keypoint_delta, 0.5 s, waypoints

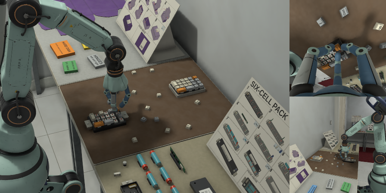R -100 1153 1457, 1 100 0, 77 -1 -64, 20, tips 0 -18 147, 16 10 147, -16 9 147. Base. Camera 1199, 0 61 80, 100 -1 0

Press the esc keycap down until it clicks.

R500495501514500487484500511t500511500i492495500m510494500 B500500500
